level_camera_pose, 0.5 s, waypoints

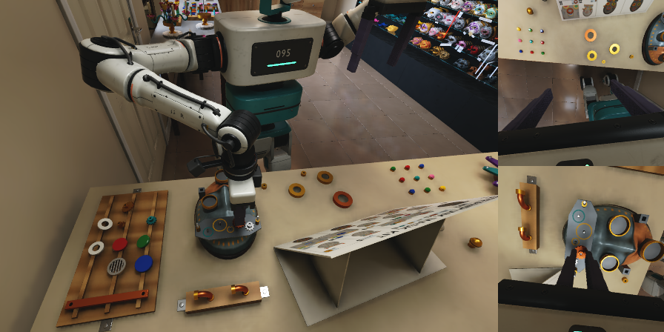R -6 501 327, 0 100 0, -15 0 99, 19. L 340 231 633, 0 100 0, -93 0 -38, 128. Base. Camera 610, 3 70 71, 100 -4 0
R498625332500600500485500599019 L585558408500600500407500462128 B500500500

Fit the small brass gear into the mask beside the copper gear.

R481618332500600500485500599023
